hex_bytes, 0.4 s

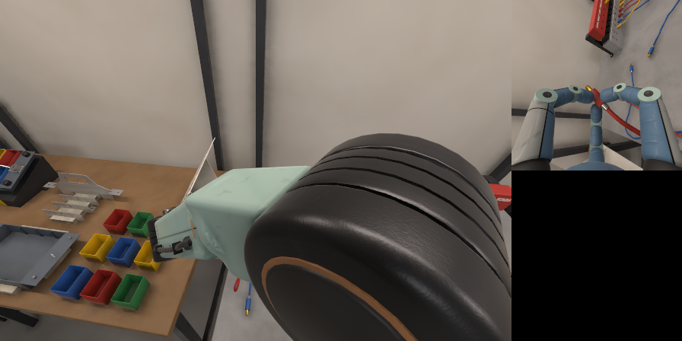R 39 425 345, 76 35 55, -28 94 -20, 14, tips 0 -13 132, 14 6 132, -14 7 132. Base. Camera 1565, 0 66 75, 100 0 0

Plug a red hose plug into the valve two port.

800800800800800800FFE8007F480380D8008007EC80D807800800800
